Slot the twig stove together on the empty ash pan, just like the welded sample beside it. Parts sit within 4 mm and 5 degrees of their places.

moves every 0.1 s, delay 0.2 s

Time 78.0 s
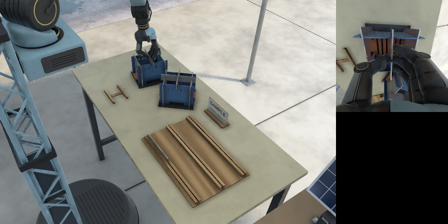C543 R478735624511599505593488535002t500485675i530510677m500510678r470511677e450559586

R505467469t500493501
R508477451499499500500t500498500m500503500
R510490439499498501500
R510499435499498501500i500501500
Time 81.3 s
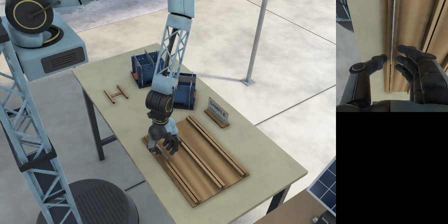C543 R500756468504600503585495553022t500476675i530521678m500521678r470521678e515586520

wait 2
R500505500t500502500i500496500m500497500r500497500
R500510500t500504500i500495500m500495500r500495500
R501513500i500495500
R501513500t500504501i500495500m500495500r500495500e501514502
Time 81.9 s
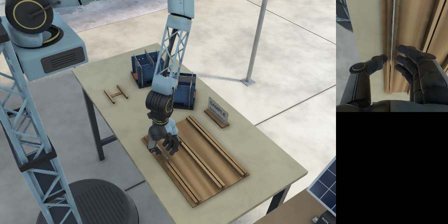C543 R500757468504600503585495553020t500477675i530520678m500520678r470520678e515587520

R500512500t500504501i500495500m500495500r500495500e500515504
R499511500t500504500i500495500m500495500r500495500
R500507500t500505500i500494500m500495500r500495500
Rt500505500i500494500m500495500r500495500
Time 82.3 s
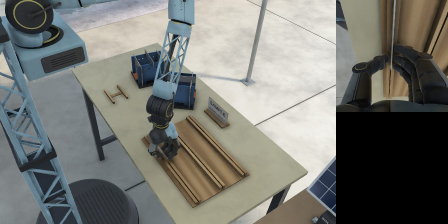C543 R501763468504600503585495553009t500482676i530514678m500514678r470514678e515593521

Rt500505500i500495500m500495500r500495500
Rt500502500m500496500
Rt500509496i500495497m500496498r500496498
Rt500519491i500490495m500492496r500492496
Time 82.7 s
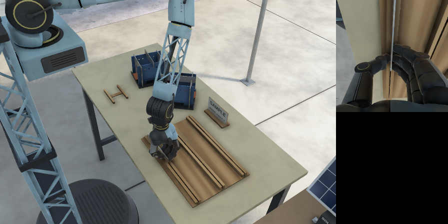C543 R501764468504600503585495553000t500485676i530509679m500509678r470509678e516594521

Rt500526485i500486493m500488493r500488493
Rt500525486i500487494r500489494
Rt500526486i500486494m500488495r500488495
hold
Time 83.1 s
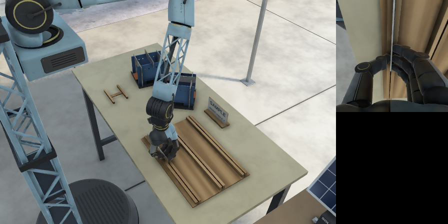C543 R501764468504600503585495553000t500487676i530508678m500508677r470508677e516595521

hold
R501491501
R501481502
R500468505
R499459511500498500500
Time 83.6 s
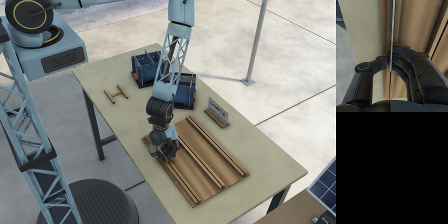C543 R501763468504600503585495553000t500487675i530508678m500508677r470508677e515594521

R498453522501494500500e484450518
R497453533501491500500e478448525
R497456542500488500500e472450530
R497460547500485500500
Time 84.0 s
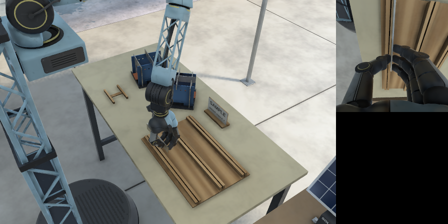C543 R500747473505600503582494556000t500487675i530508678m500508678r470508677e511576525

R497466551501484500500
R496471554501484500500
R496477556501484500500
R496481559501483500500e466471525
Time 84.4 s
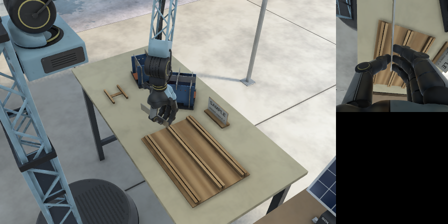C543 R499730492505600505569493572000t500487675i530508678m500508678r470508677e498556539

R496486560501483500500e469476522
R496489560501484501500e472480518
R497492560501484501500e476483514
R496495561501484500500e480486510
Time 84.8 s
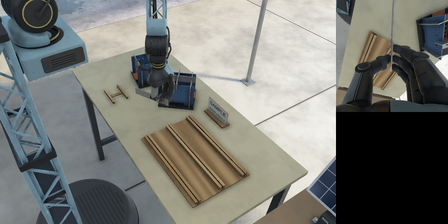C543 R497721517504600506549492587000t500487675i530508678m500508678r470508677e483543550

R496497562501484500500e485490507
R496498560501484500500e491492503
R497498555502485500500e497494498
R497499548502487500500e501497496
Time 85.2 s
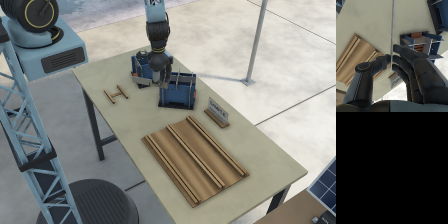C543 R496719543502600508528492596000t500487675i530508678m500508678r470508677e474538556

R497499543501489501500e491501510
R497499540501490501500e479505525
R496500539501490500500e473507530
R497500540501489500500e472508529
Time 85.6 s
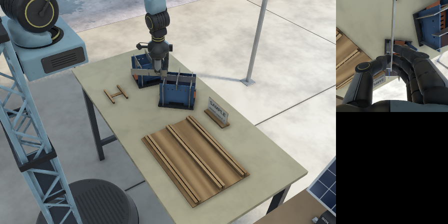C543 R495719565501600509508491599000t500488675i530508678m500508678r470508677e471536557

R498499547501487500500e467510532
R497499555501485500500e462513535
R495500561500485500500e462516534
R495500562500485500500e466518530
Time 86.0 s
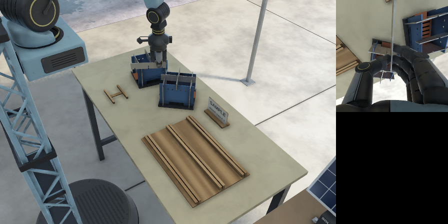C543 R493719583499599510491490599000t500488675i530508678m500508678r470508677e459540571

R496500561501487500500e468519527
R497501559501490500500e472521524
R496505555501493499500e477524522
R497509548e483524518
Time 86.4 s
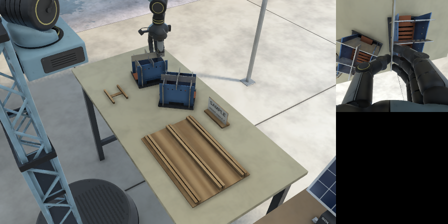C543 R491719609496599510470489595000t500488675i530508678m500508678r470508677e443548584

R498514530501499500500e493522512
R500516513e502518507
R501511502e505509502
Re504501499
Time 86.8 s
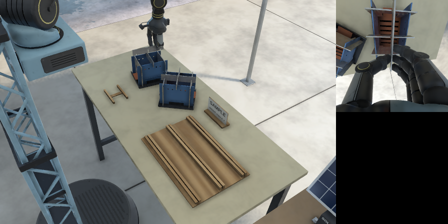C543 R489723629496599510464489593000t500488675i530508678m500508678r470508677e435558593

R500500499
hold
hold
hold
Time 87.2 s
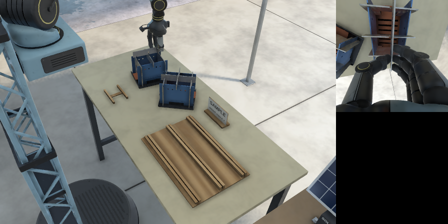C543 R490726630496599510464489593000t500488675i530508678m500508678r470508677e436561593

hold
R500499499
hold
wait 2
R500500499498500500500
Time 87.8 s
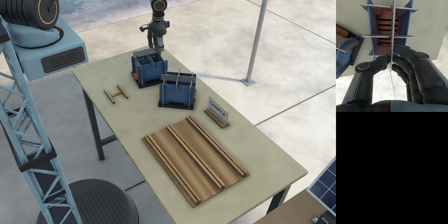C543 R490726630496599511464489593000t500488675i530508678m500508678r470508677e436560593

R501500499497500501500
R501501499497500501500
R501503499
R500505499
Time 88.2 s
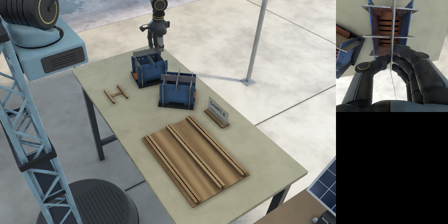C543 R490726629495600508464491593000t500488675i530508678m500508678r470508677e434562594

R500505500
R500505500
R500506500
R500506500
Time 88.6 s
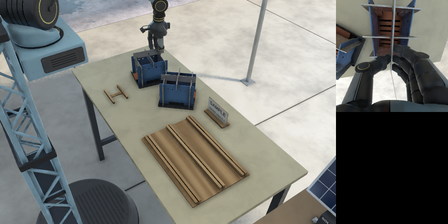C543 R490728629495600507464492593000t500488675i530508678m500508678r470508677e434564595

R500505500
R500504500
R500505499
R500505499
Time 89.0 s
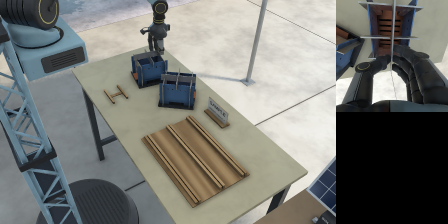C543 R490731629495600507464492593000t500488675i530508678m500508678r470508677e435566596

R500505499
R501505500e504504500
R500506499e504504500
R500505499e503504500
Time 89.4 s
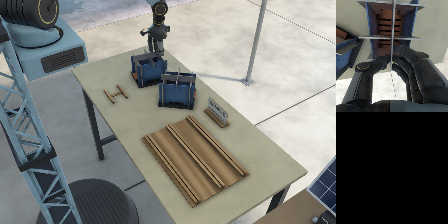C543 R490733629495600507464492593000t500488675i530508678m500508678r470508677e435568596

R500505500e502504500
R500505499e502505501
R500505499e501504501
R500504499e502503500
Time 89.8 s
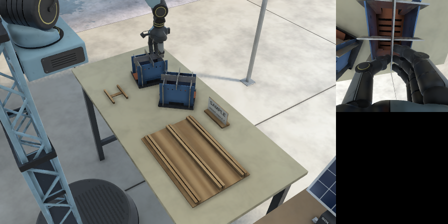C543 R490736629495600507464492593000t500488675i530508678m500508678r470508678e437570596

Re502503500
R500499500t500524488i500485493m500487494
hold
hold
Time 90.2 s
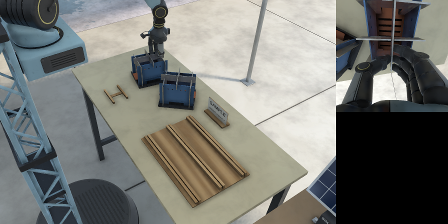C543 R490736629495600507464491593000t500488675i530508678m500508678r470508677e437570596

hold
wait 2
Rt500514494i500492496m500493497r500493497
R501499499t500501500i500499500m500499500r500499500
Rt500499500i500501500m500501500r500501500
